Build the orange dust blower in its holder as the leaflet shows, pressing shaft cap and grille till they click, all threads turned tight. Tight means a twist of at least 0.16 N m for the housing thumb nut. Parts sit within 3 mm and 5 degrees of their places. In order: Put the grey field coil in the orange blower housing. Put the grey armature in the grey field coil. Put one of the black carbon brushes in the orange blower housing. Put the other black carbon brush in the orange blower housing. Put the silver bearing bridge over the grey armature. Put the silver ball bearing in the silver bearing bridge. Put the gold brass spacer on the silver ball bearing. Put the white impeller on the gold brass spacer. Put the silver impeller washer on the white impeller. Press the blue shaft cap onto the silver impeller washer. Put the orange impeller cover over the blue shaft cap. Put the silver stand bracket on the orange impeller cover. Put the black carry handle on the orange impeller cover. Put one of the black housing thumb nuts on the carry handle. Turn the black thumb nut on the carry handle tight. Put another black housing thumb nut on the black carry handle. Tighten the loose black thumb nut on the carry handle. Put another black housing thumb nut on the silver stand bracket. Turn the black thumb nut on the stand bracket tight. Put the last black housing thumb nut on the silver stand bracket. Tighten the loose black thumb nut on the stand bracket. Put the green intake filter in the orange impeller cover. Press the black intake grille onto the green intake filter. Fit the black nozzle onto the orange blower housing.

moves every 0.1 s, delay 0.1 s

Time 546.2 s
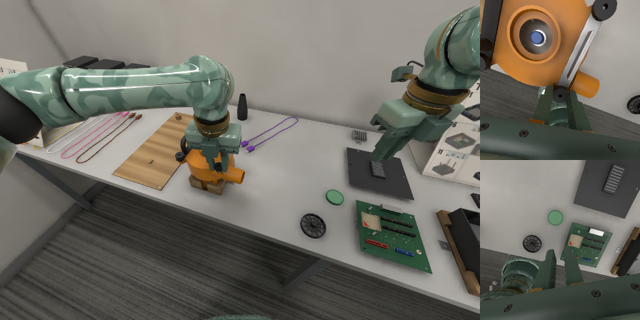C548 R572572317501600501599498517014e624523267 L484591324500600500593500462022e414537303 E500548

L500501499500555500500
L500501499500555499500
L500501499499551500500e502520500
L500501498499533500500
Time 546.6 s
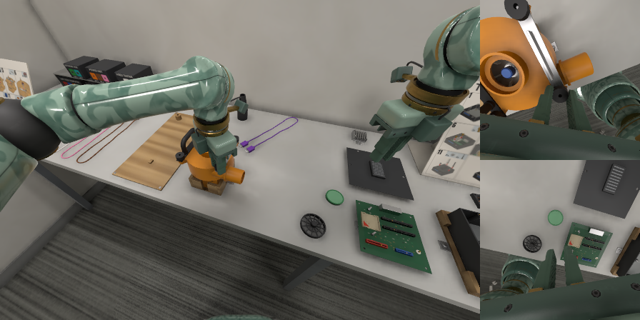C548 R572572318501600501599498517014e624523268 L484591324500600501536501407022e415546304 E500548

L500501498500510500510
L500501498500480500507
L500500499500457500500
L500499500500446500500e497482500
